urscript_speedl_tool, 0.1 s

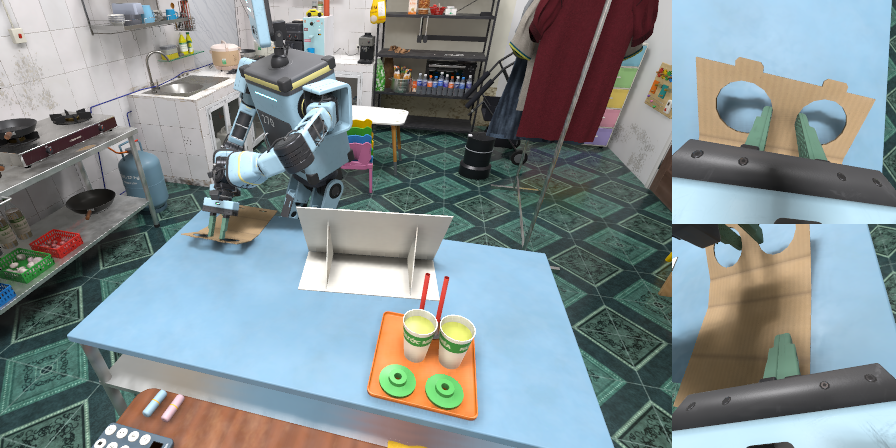R -431 769 1269, 8 63 -77, -99 15 2, 0. L -407 738 1073, -15 83 -53, -96 0 27, 32. Base. Camera 1627, 0 54 84, 100 0 0

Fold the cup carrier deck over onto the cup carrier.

speedl(in_tool([0.000, 0.000, 0.000, 0.00, 0.00, 0.00]), a=5) # right
rq_move(254) # right
speedl(in_tool([0.003, -0.002, -0.054, -0.03, 0.67, -0.02]), a=5) # left
rq_move(203) # left
set_base([0.000, 0.000, 0.00])
